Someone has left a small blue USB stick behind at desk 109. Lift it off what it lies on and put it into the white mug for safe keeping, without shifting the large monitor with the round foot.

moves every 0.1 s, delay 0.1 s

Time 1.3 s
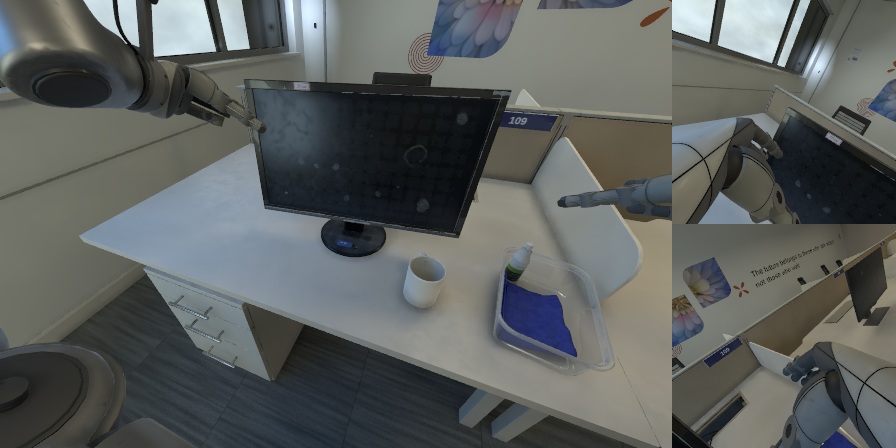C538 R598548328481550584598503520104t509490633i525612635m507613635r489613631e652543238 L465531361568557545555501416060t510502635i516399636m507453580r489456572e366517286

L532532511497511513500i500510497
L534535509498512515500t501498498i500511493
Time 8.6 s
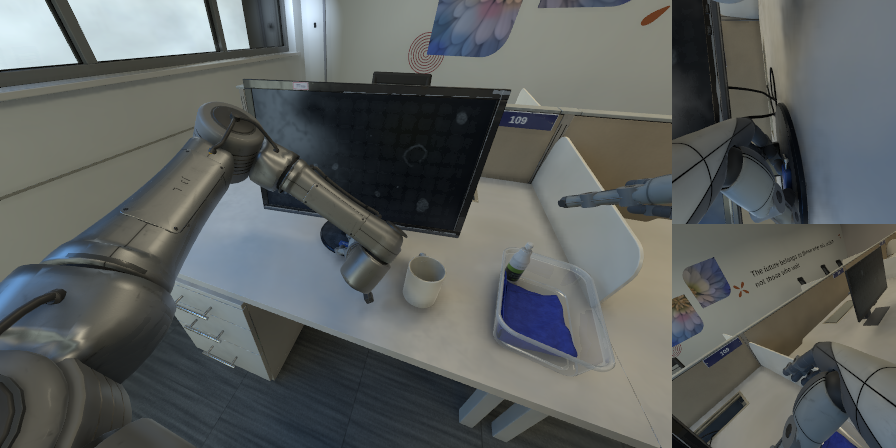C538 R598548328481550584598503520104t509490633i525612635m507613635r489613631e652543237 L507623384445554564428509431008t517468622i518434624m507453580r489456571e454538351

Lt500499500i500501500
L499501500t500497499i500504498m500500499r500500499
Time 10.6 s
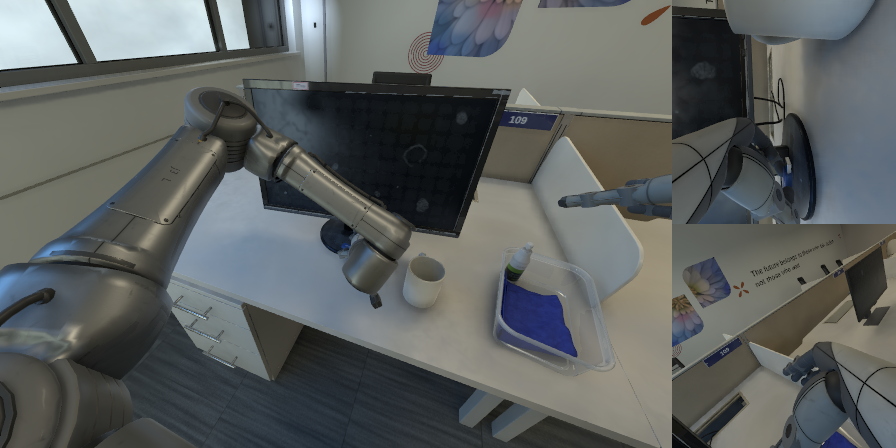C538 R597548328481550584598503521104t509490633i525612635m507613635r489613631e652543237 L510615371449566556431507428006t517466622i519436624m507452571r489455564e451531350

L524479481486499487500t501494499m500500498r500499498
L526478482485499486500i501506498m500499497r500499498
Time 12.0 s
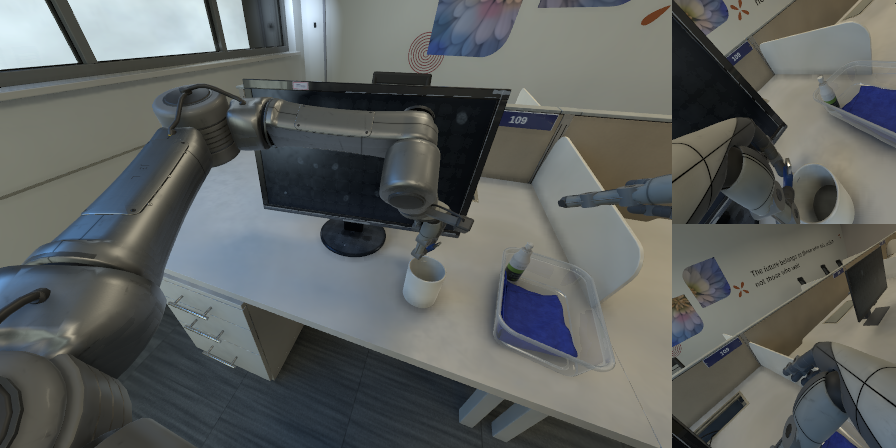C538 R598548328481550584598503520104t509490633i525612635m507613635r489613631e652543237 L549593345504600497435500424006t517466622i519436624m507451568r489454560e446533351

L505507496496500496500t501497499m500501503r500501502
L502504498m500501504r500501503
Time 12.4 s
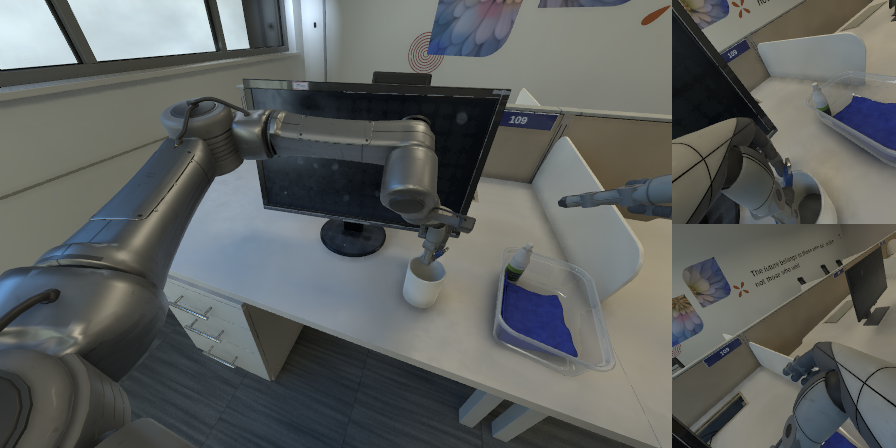C538 R597548328481550584598503520104t509490633i525612635m507613635r489613631e652543237 L552595343509599492435499424006t517466622i519436624m507452571r489455563e446535351

hold
L497503499
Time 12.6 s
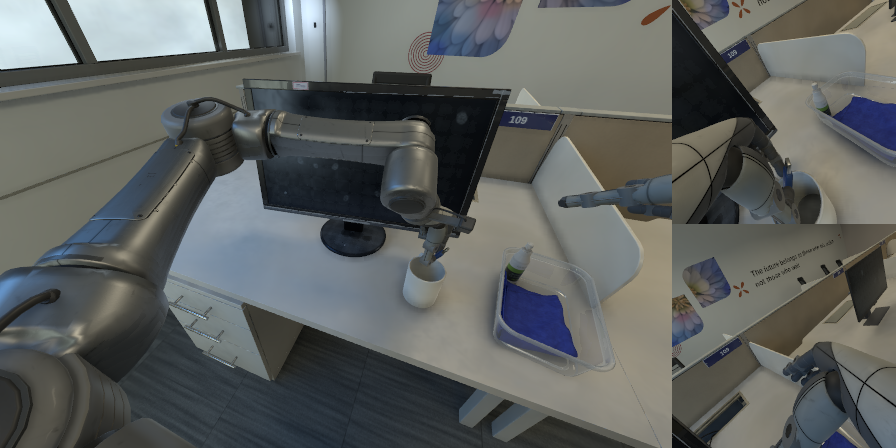C538 R597548328481550584598503520104t509490633i525612635m507613635r489613631e652543237 L552595343509599492435500424006t517466622i518436624m507452572r489455564e446535351

L496509498
L496514497
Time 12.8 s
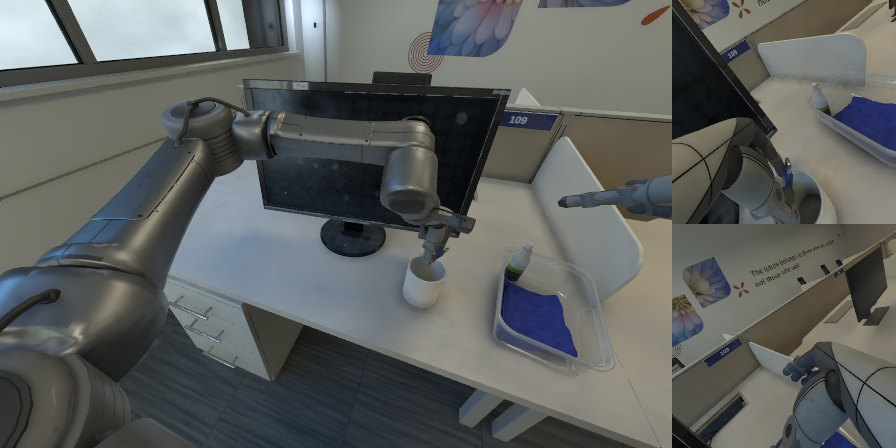C538 R597548328481550584598503520104t509490633i525612635m507613635r489613631e652543237 L551596343509599492435500424006t517466622i518436624m507452572r489455564e446536351

L497516498
L497515499
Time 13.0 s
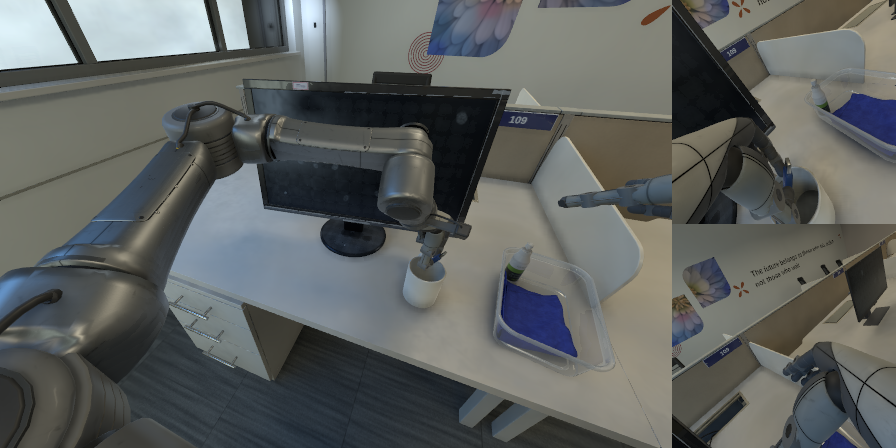C538 R598548328481550584598503520104t509490633i525612635m507613635r489613631e652543237 L551599343509599492435500424006t517466622i518436624m507452572r489455564e446538351

L498512499501500499500
L499507499
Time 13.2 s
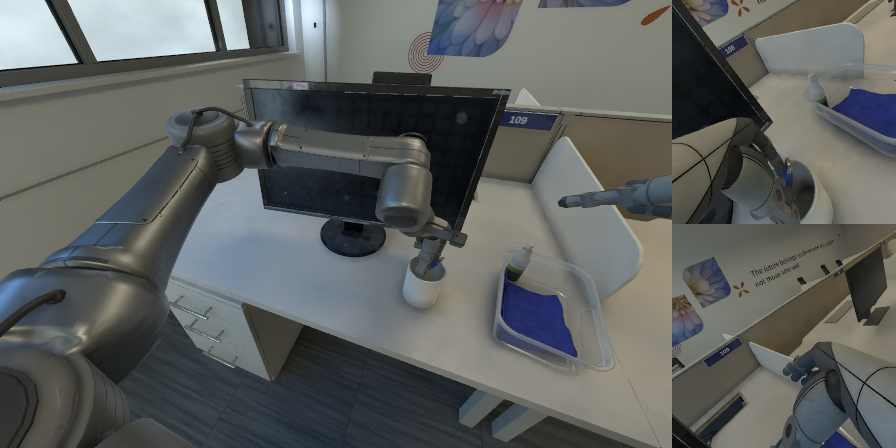C538 R598548328481550584598503520104t509490633i525612635m507613635r489613631e652543237 L551603343509599492435500424006t517466622i518436624m507452572r489455564e446540352

L499503499
hold
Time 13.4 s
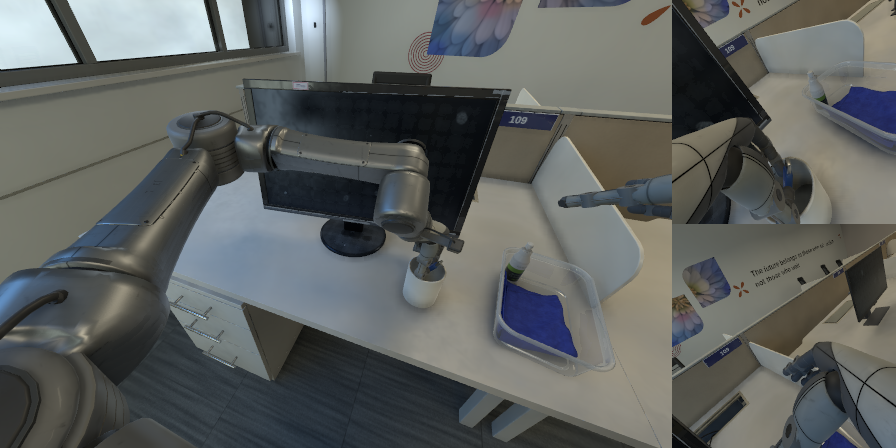C538 R598548328481550584598503520104t509490633i525612635m507613635r489613631e652543237 L551604343510599493435501424006t517466622i518436624m507452572r489455564e446541352

hold
hold
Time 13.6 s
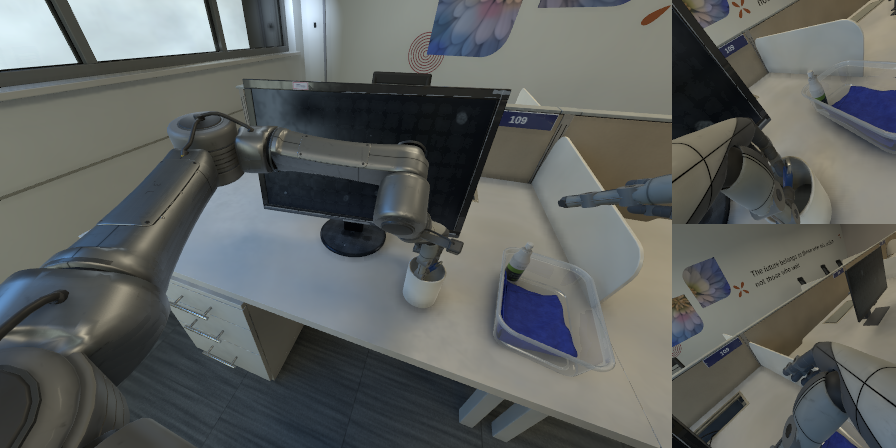C538 R597548328481550584598503520104t509490633i525612635m507613635r489613631e652543237 L551604343510599493435501424006t517466622i518436624m507452572r489455564e446541352

Lt500498499i500502499
Lt500501500i500501500
Li500499500
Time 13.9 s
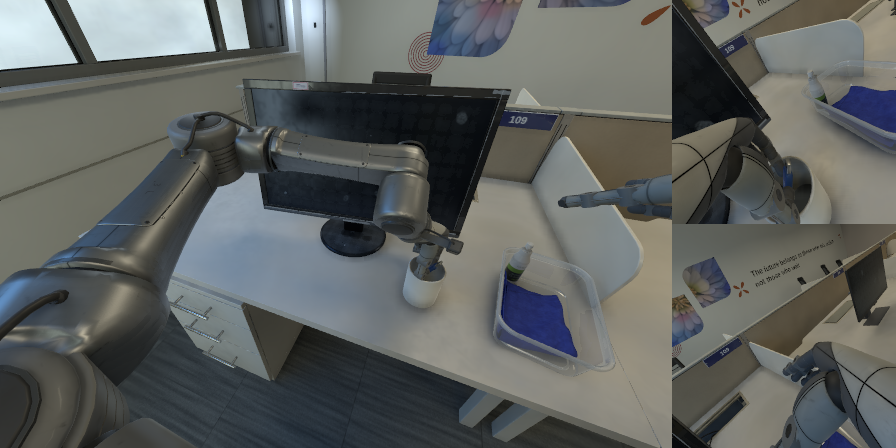C538 R597548328481550584598503520104t509490633i525612635m507613635r489613631e652543237 L551604343510599493435501424007t517467622i518435624m507452572r489455564e446541352

Lt500501500
Lt500501500i500498500
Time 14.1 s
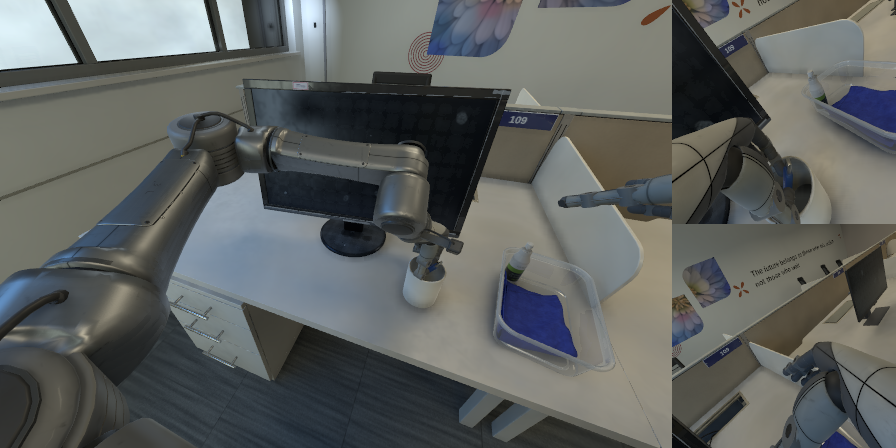C538 R597548328481550584598503520104t509490633i525612635m507613635r489613631e652543237 L551604343510599493435501424008t517468622i518434624m507452572r489455564e446541352

hold
Lt499505500i499495500
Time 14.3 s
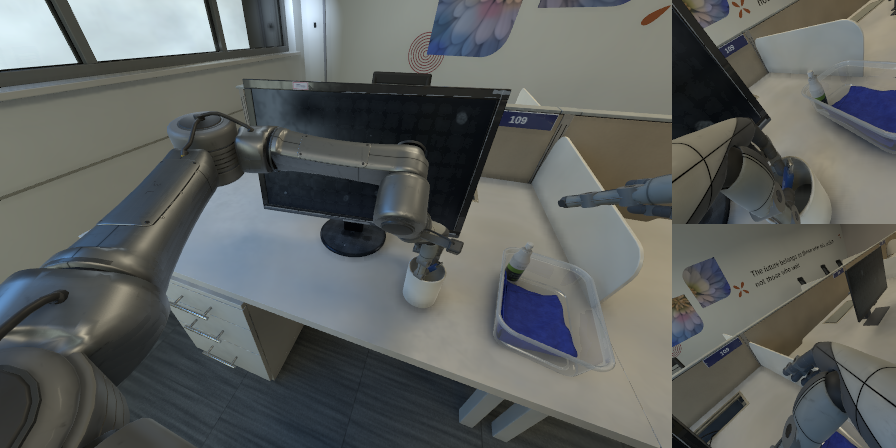C538 R597548328481550584598503520104t509490633i525612635m507613635r489613631e652543237 L551604343510599493435501424009t517468622i518433624m507452572r489455564e446541352

Lt499504500i499494500m500501504r500501503
Lt499502500i499495499m500501506r500501505
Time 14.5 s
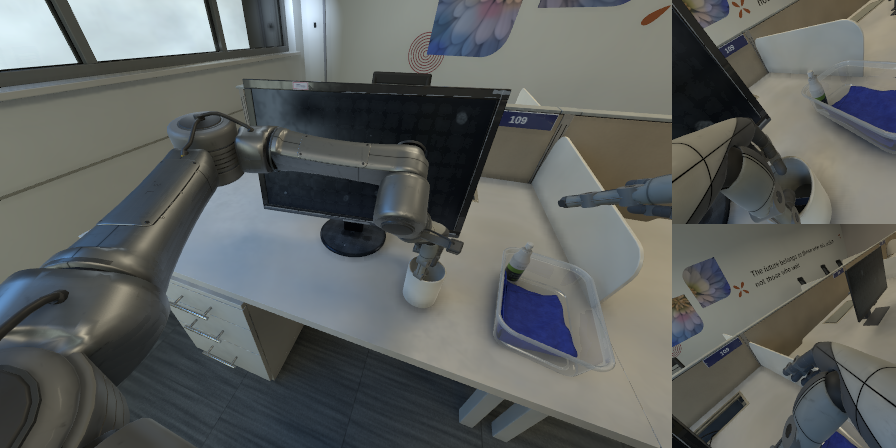C538 R597548328481550584598503520104t509490633i525612635m507613635r489613631e652543237 L551604343510599493435501424014t516471622i518430624m507453573r489455565e446541352

Lm500500506r500501505
L500493500t500499500m500500504r500501504
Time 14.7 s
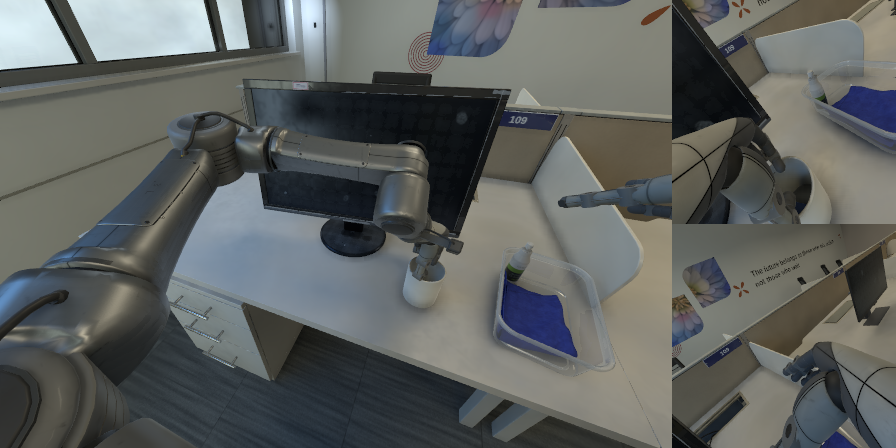C538 R597548328481550584598503520104t509490633i525612635m507613635r489613631e652543237 L551604343510599493435501424015t516472622i518428623m507453578r489456569e446541352

L500483500499500501500
L501472501
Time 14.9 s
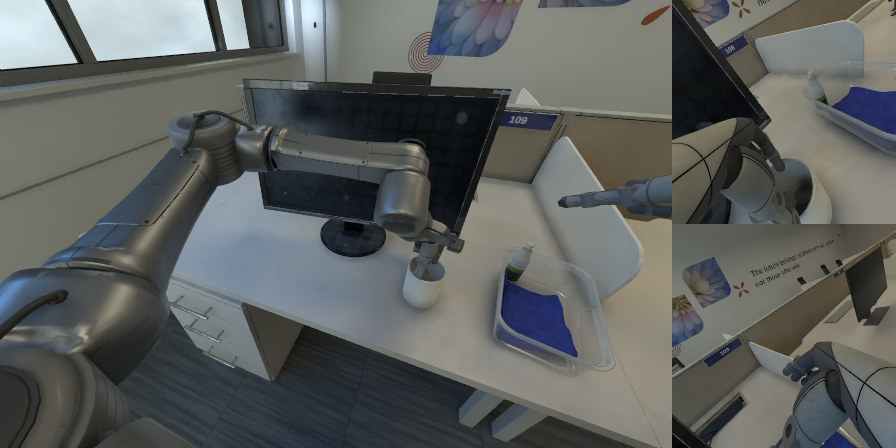C538 R597548328481550584598503520104t509490633i525612635m507613635r489613631e652543237 L551601343509599492435500424015t516471622i518427623m507453579r489457570e446539351

L503465503r500500501
L505463506
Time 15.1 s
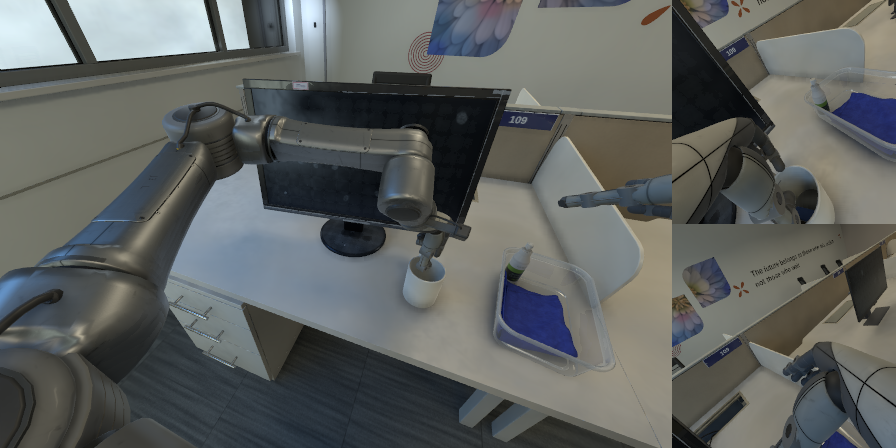C538 R597548328481550584598503520104t509490633i525612635m507613635r489613631e652543237 L551595343509599492435499424015t516471622i518427623m507453580r489457571e446535351

L507465508
L508470509
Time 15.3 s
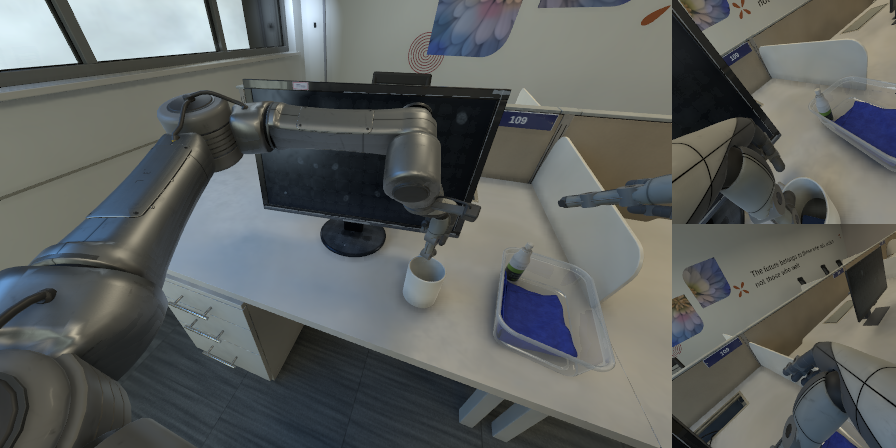C538 R597548328481550584598503520104t509490633i525612635m507613635r489613631e652543237 L553587345509599492435499424015t516471622i518427623m507453580r489457571e447532350

L508476510
L505483508
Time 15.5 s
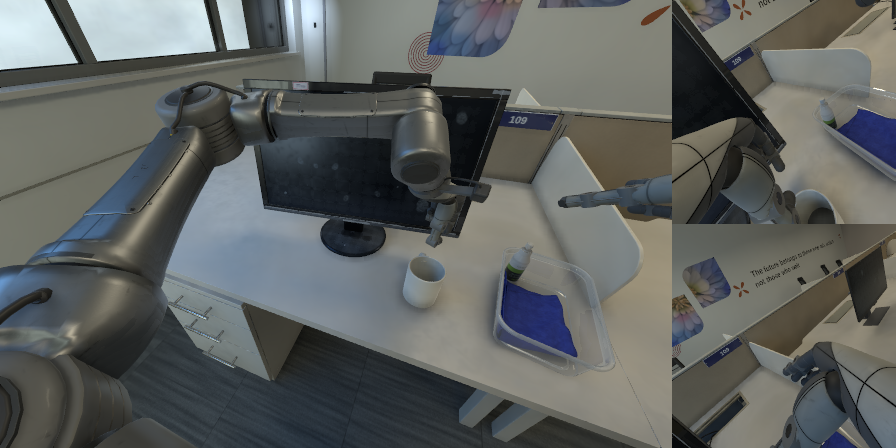C538 R597548328481550584598503520104t509490633i525612635m507613635r489613631e652543237 L555582347508599492435499424015t516471622i518427623m507453580r489457571e448530350

L502491504
hold
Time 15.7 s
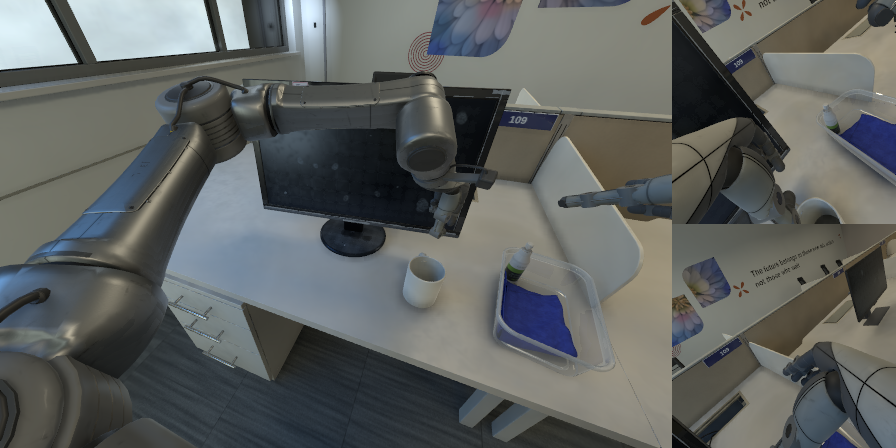C538 R597548328481550584598503520104t509490633i525612635m507613635r489613631e652543237 L556580348508599492435499424015t516471622i518427623m507453580r489457571e448529350

hold
hold
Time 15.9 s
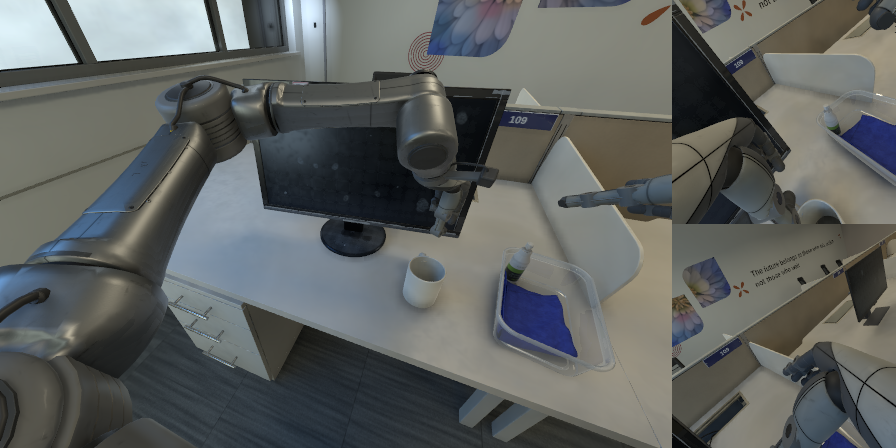C538 R597548328481550584598503520104t509490633i525612635m507613635r489613631e652543237 L556580348509599492435499424015t516471622i518427623m507453580r489457571e449529350

hold
hold
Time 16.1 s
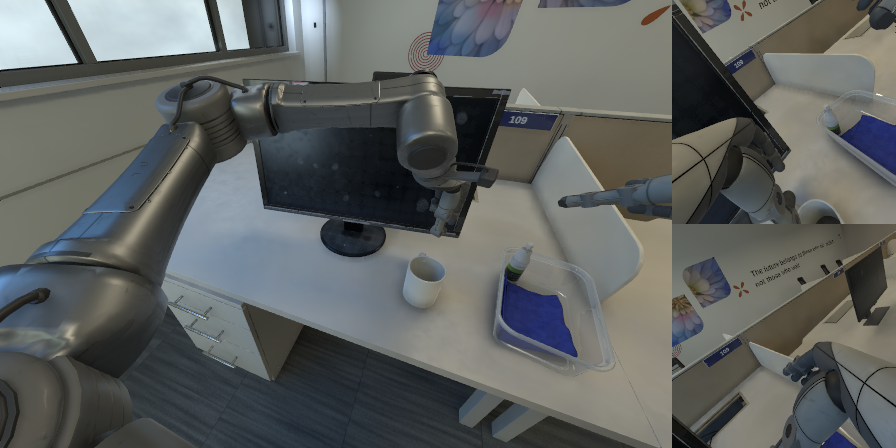C538 R597548328481550584598503520104t509490633i525612635m507613635r489613631e652543237 L556580348509599492435499424015t516471622i518427623m507453580r489457571e449529350

hold
hold
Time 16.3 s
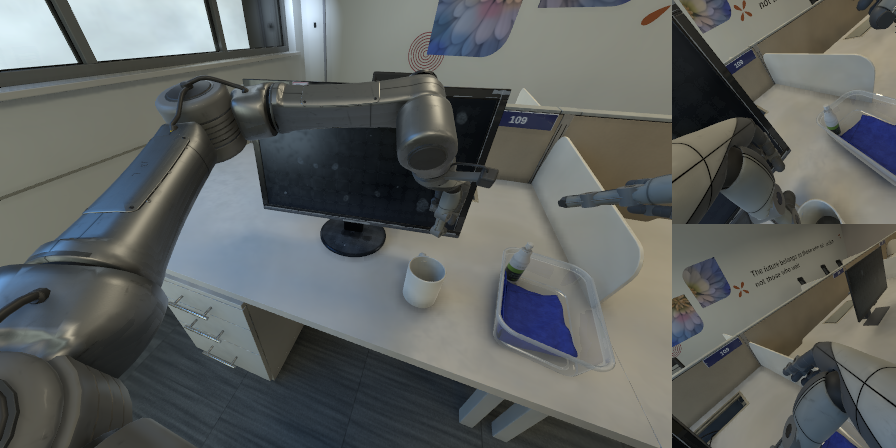C538 R597548328481550584598503520104t509490633i525612635m507613635r489613631e652543237 L556580348509599492435499424015t516471622i518427623m507453580r489457571e449529350

hold
hold
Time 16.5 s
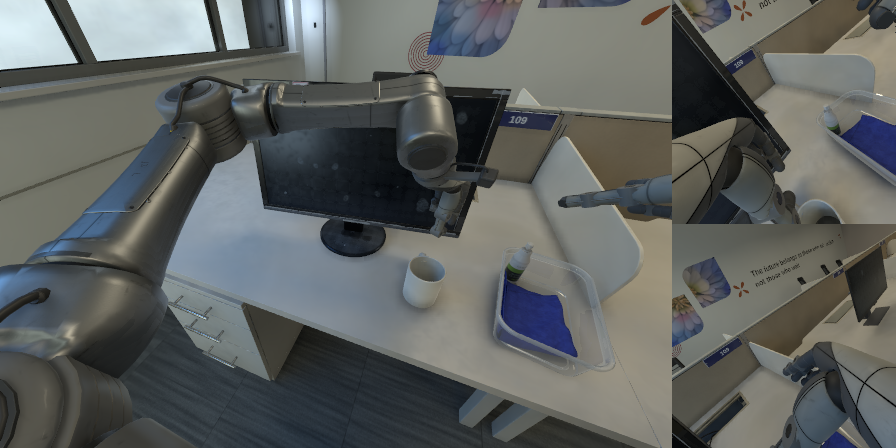C538 R597548328481550584598503520104t509490633i525612635m507613635r489613631e652543237 L556580348509599492435499424015t516471622i518427623m507453580r489457571e449529350

done
